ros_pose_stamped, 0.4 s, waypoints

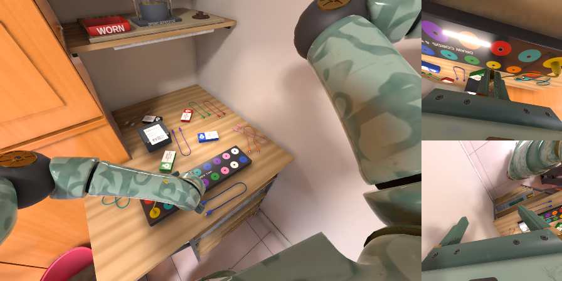R 141 -490 380, 0 0 -100, 0 100 0, 110. L 451 -2 60, 62 15 -77, -25 97 -1, 11. Base. Head -20 47. Camera 135 -28 590, 64 -24 -73, -34 -94 0
right_pose: {position: {x: 0.1413, y: -0.4895, z: 0.3801}, orientation: {x: 0.000, y: -1.000, z: 0.000, w: 0.000}}
right_gripper: {position: 0.1100}
left_pose: {position: {x: 0.4512, y: -0.0021, z: 0.0596}, orientation: {x: -0.117, y: 0.933, z: 0.039, w: 0.337}}
left_gripper: {position: 0.0107}
base: {forward: 0.0000, left: 0.0000, turn_left: 0.000}
head: {pan: -0.351, tilt: 0.816}

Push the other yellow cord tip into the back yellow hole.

right_pose: {position: {x: 0.1414, y: -0.4895, z: 0.3801}, orientation: {x: 0.000, y: -1.000, z: 0.000, w: 0.000}}
left_pose: {position: {x: 0.4513, y: -0.0016, z: 0.0510}, orientation: {x: -0.118, y: 0.932, z: 0.038, w: 0.339}}
left_gripper: {position: 0.0002}
